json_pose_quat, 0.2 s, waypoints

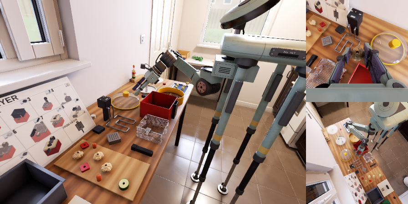R 597 229 189, 58 31 -76, 47 -88 0, 36. Base. Camera 248 925 546, 29 -83 -48, -93 -37 7
{"arm": {"position": [0.597, 0.229, 0.189], "rotation": [0.086, -0.910, -0.225, -0.338], "gripper": 0.036}, "base": [0.000, 0.000, 0.000]}

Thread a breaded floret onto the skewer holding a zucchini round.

{"arm": {"position": [0.606, 0.167, 0.194], "rotation": [0.068, -0.918, -0.191, -0.340], "gripper": 0.034}}
